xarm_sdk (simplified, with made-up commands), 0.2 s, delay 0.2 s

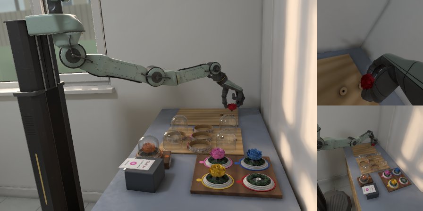R 805 440 82, 0 0 -100, 91 41 0, 50, tips 20 19 149, 31 88 150, 8 88 150, -13 49 73. Base. Camera 750 -1186 550, -22 94 -27, 97 21 -8
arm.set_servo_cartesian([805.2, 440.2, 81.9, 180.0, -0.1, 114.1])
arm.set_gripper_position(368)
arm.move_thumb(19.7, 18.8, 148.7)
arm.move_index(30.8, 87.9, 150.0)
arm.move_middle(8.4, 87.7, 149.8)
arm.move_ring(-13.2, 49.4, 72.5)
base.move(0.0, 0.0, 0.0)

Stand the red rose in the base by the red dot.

arm.set_servo_cartesian([805.3, 440.5, 106.1, 180.2, -0.1, 114.1])
arm.set_gripper_position(260)
arm.move_thumb(19.8, 24.8, 148.2)
arm.move_index(30.2, 85.7, 149.8)
arm.move_middle(8.3, 84.1, 148.9)
arm.move_ring(-13.1, 49.5, 72.3)
base.move(0.1, 0.0, 0.0)
